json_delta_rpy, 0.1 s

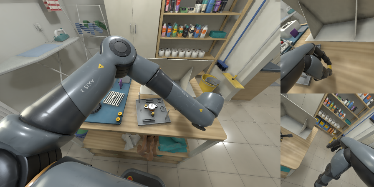R 381 -419 372, 1 0 -100, 100 0 1, 96, tips 17 -13 122, 29 106 123, 6 107 125, -18 107 121. L 504 -140 51, 13 -20 -97, -64 -77 7, 0, tips 16 -35 123, 25 -59 125, 6 -45 63, -14 -43 56. Base. Head 15 45. Camera 129 20 512, 68 18 -71, 25 -97 0

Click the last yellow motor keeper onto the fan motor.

{"left": {"position": {"x": 0.0, "y": 0.1, "z": -7.7}, "index": {"index_x": 0.0, "index_y": -1.6, "index_z": 0.2}}}
